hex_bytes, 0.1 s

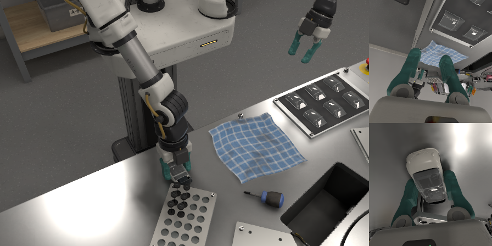R -19 766 536, 6 99 -12, 88 0 47, 40. L 318 642 834, -33 91 -26, 62 0 -79, 30. Camera 788, 0 74 67, 100 0 0

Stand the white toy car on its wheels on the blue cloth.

7FA8047DA80080080094D80080080080080080094F
